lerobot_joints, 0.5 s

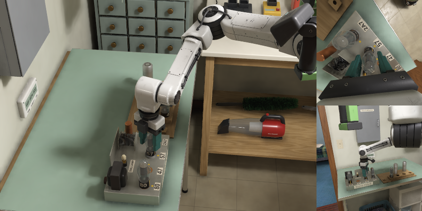R joints 53 83 -110 108 76 -73 15, 828 -56 105, 0 0 -100, -70 72 0, 47. Torso joints 569. Base. Camera 943 1233 1270, -9 -79 -61, -99 12 -1
{"j1.pos": 52.8, "j2.pos": 82.9, "j3.pos": -110.3, "j4.pos": 108.3, "j5.pos": 76.4, "j6.pos": -73.1, "j7.pos": 14.6, "grip.pos": 51, "t1.pos": 569.3, "forward.pos": 0.0, "left.pos": 0.0, "turn_left.pos": 0.0}

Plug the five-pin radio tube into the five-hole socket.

{"j1.pos": 58.8, "j2.pos": 90.4, "j3.pos": -105.7, "j4.pos": 113.8, "j5.pos": 84.0, "j6.pos": -75.8, "j7.pos": -5.5, "grip.pos": 54, "t1.pos": 569.2, "forward.pos": 0.0, "left.pos": 0.0, "turn_left.pos": 0.0}
